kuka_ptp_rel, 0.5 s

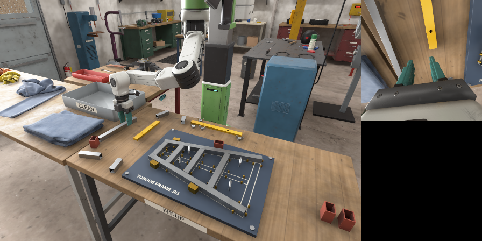R joints -25 73 111 120 116 82 84, 701 -215 107, 0 1 -100, 7 100 1, 41. Torso joints 539. Base. Camera 1397 494 658, -76 -42 -50, -47 88 -1

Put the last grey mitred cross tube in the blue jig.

PTP_REL {A1 13.58, A2 -1.91, A3 -3.38, A4 -8.85, A5 -1.36, A6 -0.34, A7 -2.96}
